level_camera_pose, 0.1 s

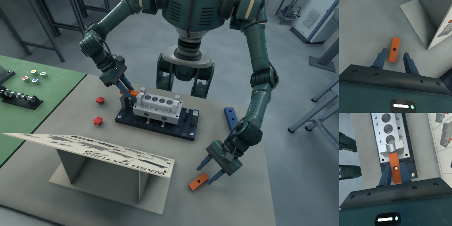R -144 475 491, 52 84 -15, -24 -3 -97, 23. L 162 572 183, -52 78 -36, -57 0 82, 46. Base. Camera 618, 4 78 62, 100 -6 0
R464619373552584485476497403023 L540643296448578464443500582046 B500500500

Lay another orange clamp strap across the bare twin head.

R464620373552584485476497403000
